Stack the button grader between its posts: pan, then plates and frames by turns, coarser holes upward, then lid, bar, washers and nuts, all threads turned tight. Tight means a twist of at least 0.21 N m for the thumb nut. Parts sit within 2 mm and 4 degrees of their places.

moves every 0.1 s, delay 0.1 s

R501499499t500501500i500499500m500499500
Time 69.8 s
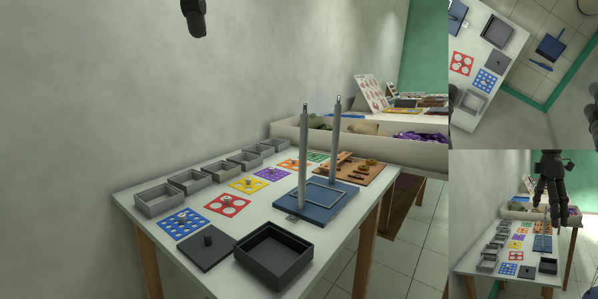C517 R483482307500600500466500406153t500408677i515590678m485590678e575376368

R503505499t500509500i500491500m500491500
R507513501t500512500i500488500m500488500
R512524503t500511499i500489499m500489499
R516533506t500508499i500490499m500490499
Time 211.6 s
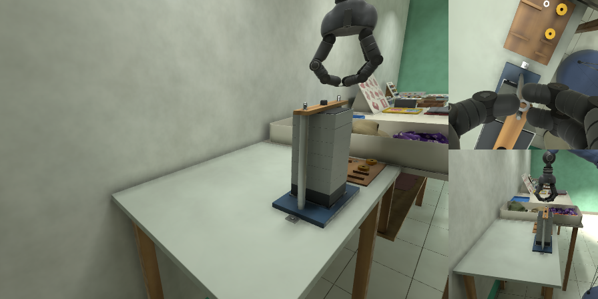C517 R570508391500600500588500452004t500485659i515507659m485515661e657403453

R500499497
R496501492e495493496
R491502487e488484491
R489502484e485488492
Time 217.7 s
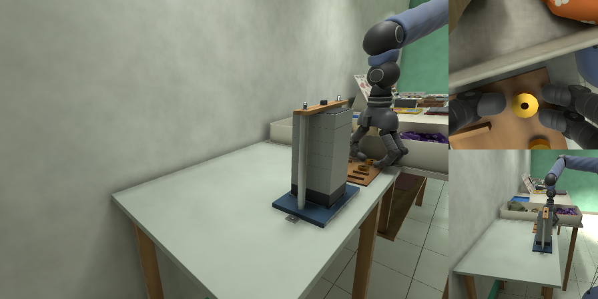C517 R610570415500600500537500407036t500470659i515528660m485529660e698450464

Rt500506500i500495500m500495500
Ri500495500m500495500e504504500
Rt500502500i500495500m500495500
Rt500502500i500495500m500495500
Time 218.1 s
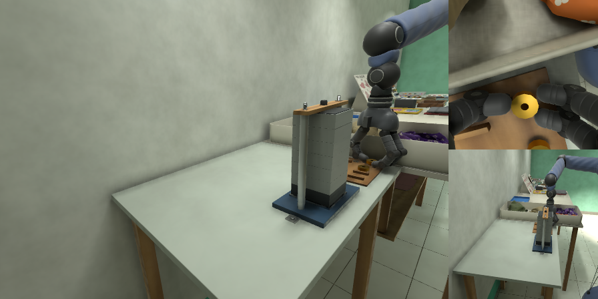C517 R610570414500600500537500407024t500476659i515523660m485523660e699450465

Rt500498500i500495500m500499500
Ri500495500m500501500
Rt500500499i500500499m500499500
Rt500504498i500500499m500497499
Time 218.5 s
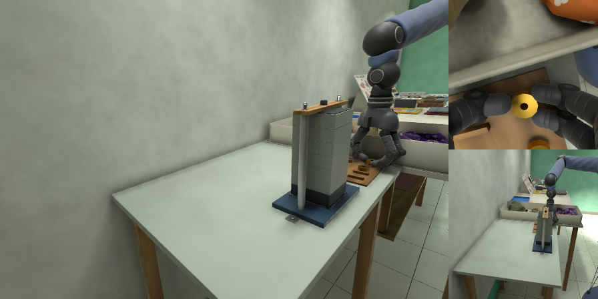C517 R610570414500600500537500407022t500475659i515517660m485521660e699450465

R500497499t500505498i500500499
R498488500m500497499
R494477502t500504499i500498499m500496498
R484472506i500497499
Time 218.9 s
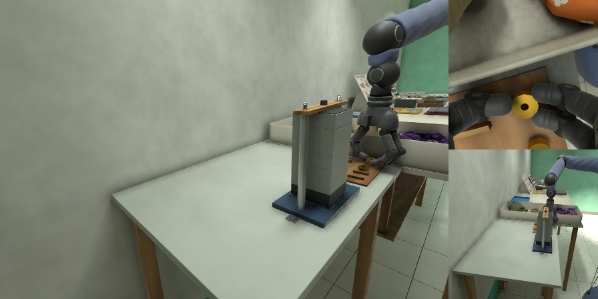C517 R610569415500600500537500407019t500478658i515518660m485520660e699450465

R473474509m500495498
R463489511t500505498i500496499
R459507511i500496498m500494497
R465519509t500506497e461494501
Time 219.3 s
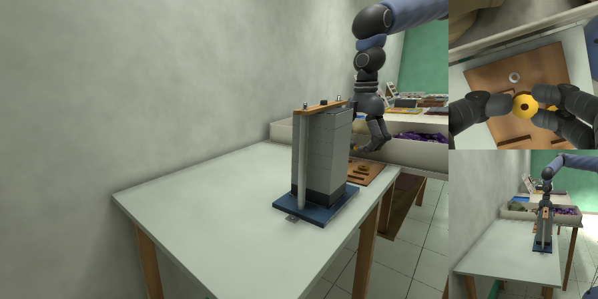C517 R599560418500600500537500407018t500478658i515518660m485519660e691446465

R476522507t500507497i500494498m500493497
R489517503i500495498
R498511500
R501504499
